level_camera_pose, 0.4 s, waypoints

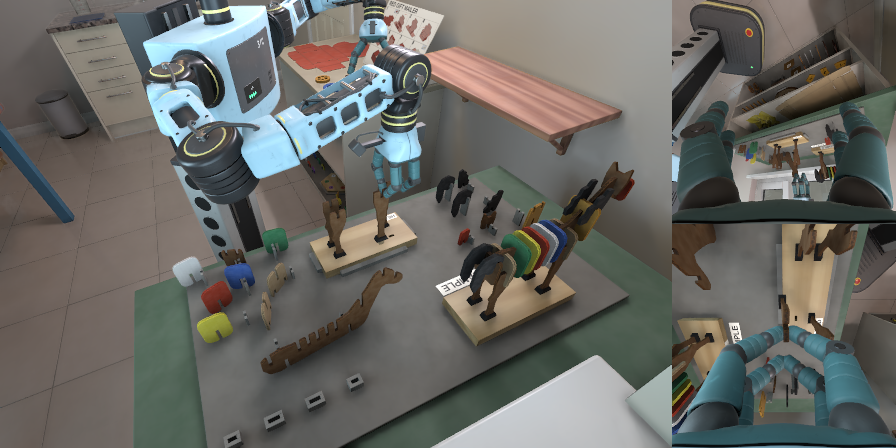R 86 417 543, -1 100 0, -40 0 92, 0, tips 19 -5 130, 19 9 131, -19 5 129, -19 -5 129. L 84 383 1095, -7 91 -42, 99 0 -16, 112, tips 19 66 131, 19 -66 131, -19 -66 131, -19 66 131. Base. Camera 1419, -5 68 73, 100 7 0
R521604386499600500460500592000t500500500i500500500m500500500r500500500 L521596524493591458599500484112t500500500i500500500m500500500r500500500 B500500500

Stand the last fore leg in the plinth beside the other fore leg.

R529608397500600500460500592000t500527481i500456460m500462465r500538465
